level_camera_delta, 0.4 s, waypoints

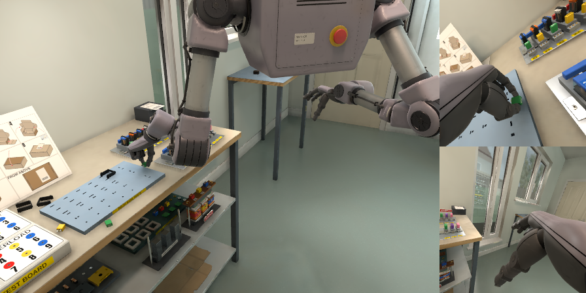R 351 444 1245, -49 81 33, -7 -42 91, 96, tips 15 -12 123, 26 105 124, 5 106 125, -16 106 122, -40 102 103. L -311 608 1123, -3 100 3, 91 4 -41, 4, tips 14 -32 124, 22 -59 125, 5 -43 64, -12 -41 57, -27 -39 52. Base. Camera 655, -1 44 90, 100 3 0

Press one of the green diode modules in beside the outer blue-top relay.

R500500499i500500500r500500500 L507499415500488500496t503488497i499511496m500499499r500499499l500499499 B500500500
